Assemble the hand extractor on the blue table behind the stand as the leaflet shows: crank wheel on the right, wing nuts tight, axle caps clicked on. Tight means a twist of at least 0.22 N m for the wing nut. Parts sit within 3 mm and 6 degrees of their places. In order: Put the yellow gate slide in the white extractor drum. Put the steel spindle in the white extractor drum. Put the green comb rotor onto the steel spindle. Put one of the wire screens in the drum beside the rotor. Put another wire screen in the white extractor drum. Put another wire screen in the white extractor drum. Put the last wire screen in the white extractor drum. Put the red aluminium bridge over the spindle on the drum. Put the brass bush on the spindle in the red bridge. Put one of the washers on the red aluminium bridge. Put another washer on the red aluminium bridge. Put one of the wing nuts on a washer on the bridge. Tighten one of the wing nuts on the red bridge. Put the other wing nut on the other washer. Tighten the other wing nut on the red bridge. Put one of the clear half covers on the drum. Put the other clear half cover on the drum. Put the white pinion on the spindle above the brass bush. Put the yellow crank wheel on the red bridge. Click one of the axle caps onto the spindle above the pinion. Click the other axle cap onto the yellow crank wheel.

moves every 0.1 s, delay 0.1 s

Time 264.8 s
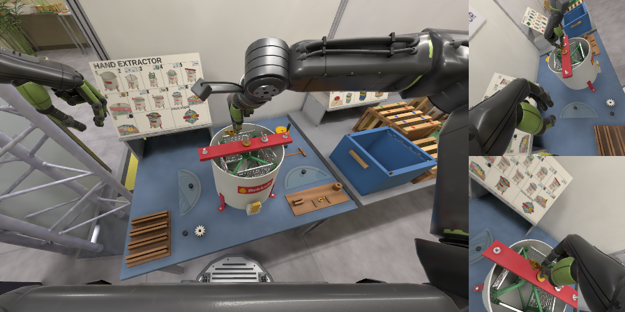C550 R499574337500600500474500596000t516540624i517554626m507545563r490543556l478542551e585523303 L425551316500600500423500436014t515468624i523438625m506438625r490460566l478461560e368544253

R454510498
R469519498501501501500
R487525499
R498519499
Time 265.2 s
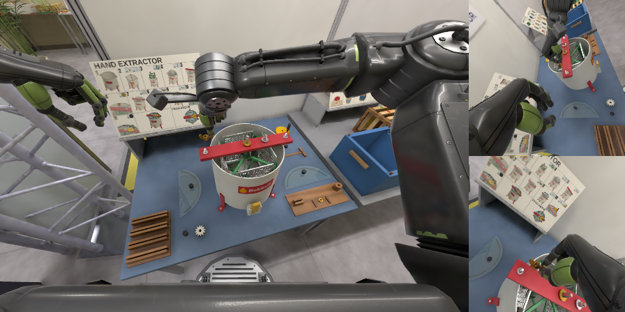C550 R482579336500600500475500597000t516540624i517554626m507545563r490543556l478542551e567523308 L426551316500600500423500436014t515468624i523438625m506438625r490460566l478461560e369544253

hold
hold
hold
hold
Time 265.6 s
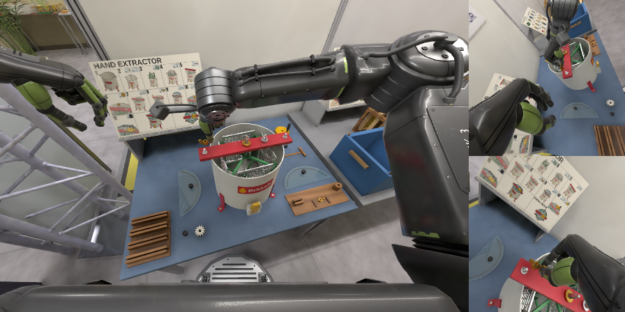C550 R481583336499600500475500597000t516540624i517554626m507545563r490543556l478542551e565526310 L426551316500600500423500436014t515468624i523438625m506438625r490460566l478461560e368544253

hold
R502499499
R503500499
hold
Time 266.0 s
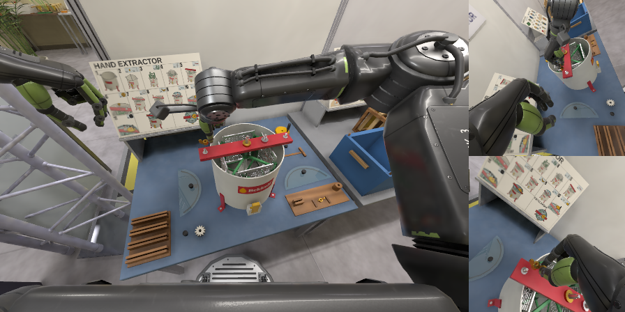C550 R482583337499600500475499597000t516540624i517554626m507545563r490543556l478542551e566526310 L426551316500600500423500436014t515468624i523438625m506438625r490460566l478461560e368544253

Rt501510496
hold
hold
hold
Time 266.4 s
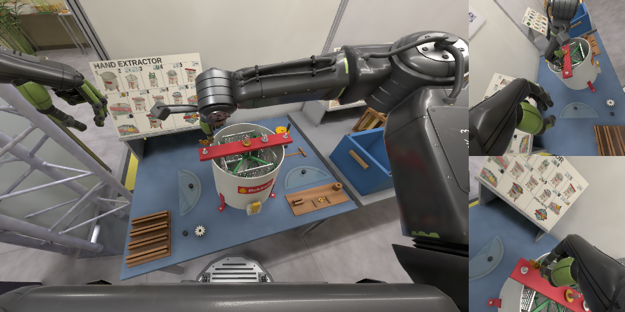C550 R482583337499600500475500597000t516540624i517553626m507545563r490543556l478542551e566526310 L426551316500600500423500436014t515468624i523438625m506438625r490460566l478461560e368544253

hold
R501499498
R501500497501500500500
R500500497502500501500
R500501496502500502500
R500502496502500502500e499497499
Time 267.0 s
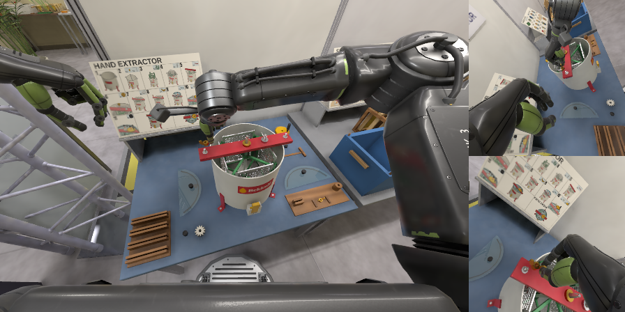C550 R481584336499600502475498597000t516540624i517553626m507545563r490543556l478542551e566526310 L426551316500600500423500436014t515468624i523438625m506438625r490460566l478461560e368544253

R500502496502500501500e499499500
R500501495502500501500e499501501
R500501495502500502500
R500501497502500502500
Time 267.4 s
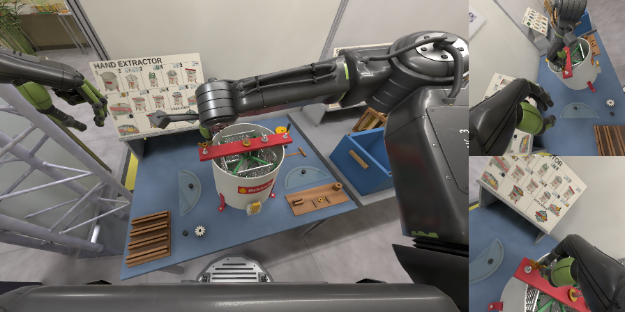C550 R481585334497600505475494597000t516540624i517553626m507545563r490543556l478542551e566526310 L426551316500600500423500436014t515468624i523438625m506438625r490460566l478461560e368544253

R500501497502500501500
R500500497502500501500
R501500497
R501501498
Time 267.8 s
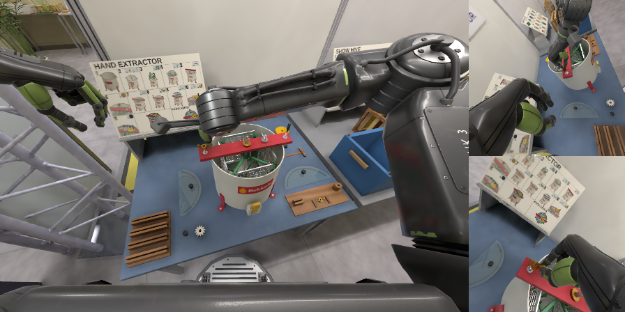C550 R480586334495600508475491596000t516540624i517553626m507545563r490543556l478542551e566527310 L426551316500600500423500436014t515468624i523438625m506438625r490460566l478461560e368544253

R501501499
R501501499
R501501499
R501502499
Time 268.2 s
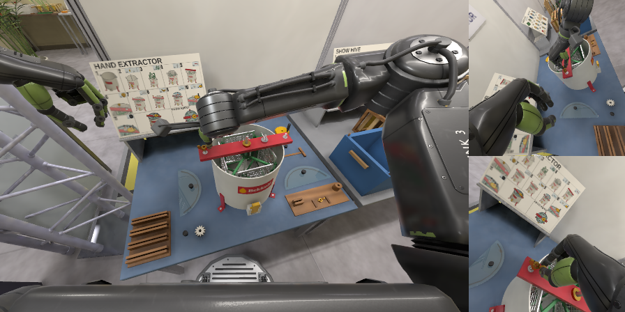C550 R480587334495600508475491596000t516540624i517553626m507545563r490543556l478542551e566527310 L425551316500600500423500436014t515468624i523438625m506438625r490460566l478461560e368544253

R501502499
R501502498
R501503498
R501499499
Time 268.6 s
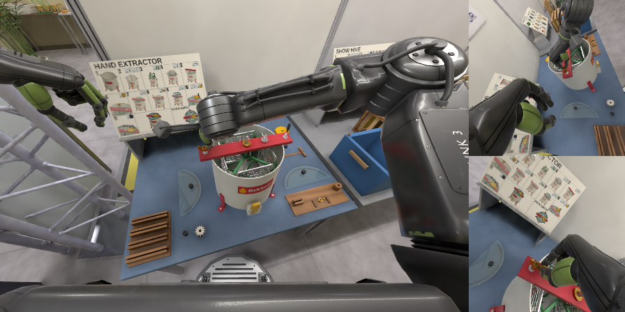C550 R480588334495600508475491596000t515540624i517554626m507545563r490543556l478542551e566528310 L425551316500600500423500436014t515468624i523438625m506438625r490460566l478461560e368544253

hold
hold
hold
hold
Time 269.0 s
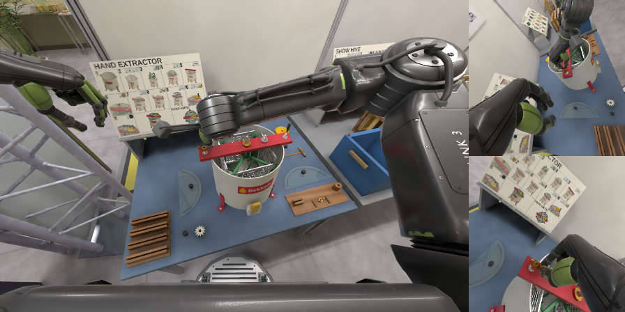C550 R480588334495600508475491596000t515540624i517554626m507545563r490543556l478542551e566528310 L425551316500600500423500436014t515468624i523438625m506438625r490460566l478461560e368544253

hold
hold
hold
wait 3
R501499498
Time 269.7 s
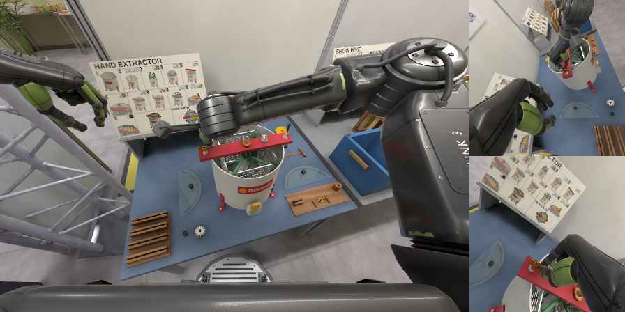C550 R480588334495600508475491596000t516540624i517554626m507545563r490543556l478542551e566528310 L425551316500600500423500436014t515468624i523438625m506438625r490460566l478461560e368544253

hold
hold
hold
R502499499
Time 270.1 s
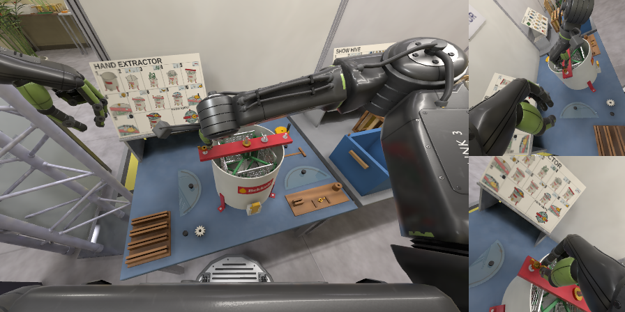C550 R480588334495600508475491596000t516540624i517554626m507545563r490543556l478542551e566528310 L425551316500600500423500436014t515468624i523438625m506438625r490460566l478461560e368544253

hold
R501499500
R500499500
R500499499
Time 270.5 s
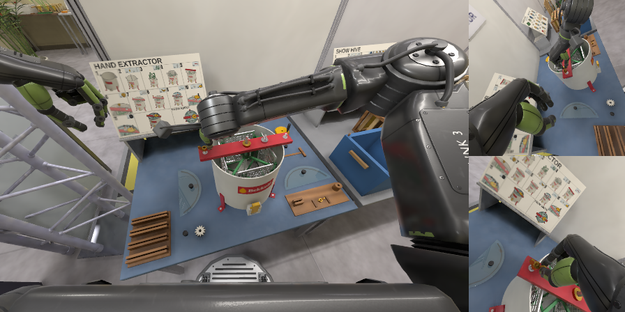C550 R480588334495600508475491596000t516540624i517553626m507545563r490543556l478542551e566528310 L425551316500600500423500436014t515468624i523438625m506438625r490460566l478461560e368544253

R500499498
hold
R501499497
R502499497
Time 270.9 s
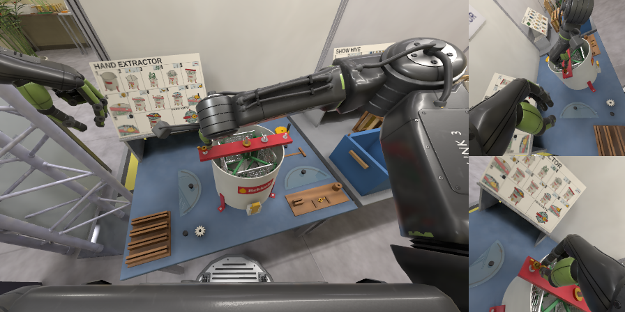C550 R480588334495600508475491596000t516540624i517554626m507545563r490543556l478542551e565528310 L425551316500600500423500436014t515468624i523438625m506438625r490460566l478461560e368544253

R502499499
R502499500
R502500500
hold
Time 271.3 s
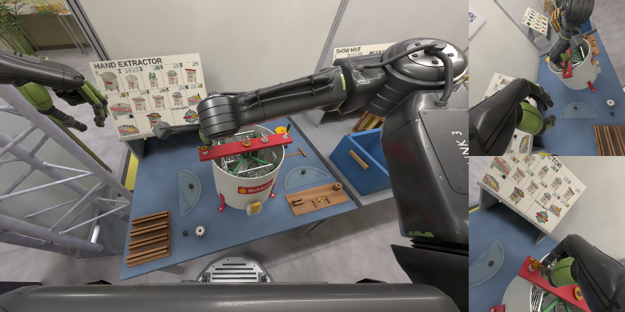C550 R480588334495600508475491596000t516540624i517554626m507545563r490543556l478542551e566528310 L426551316500600500423500436014t515468624i523438625m506438625r490460566l478461560e368544253

R501499499
hold
R500499499
hold
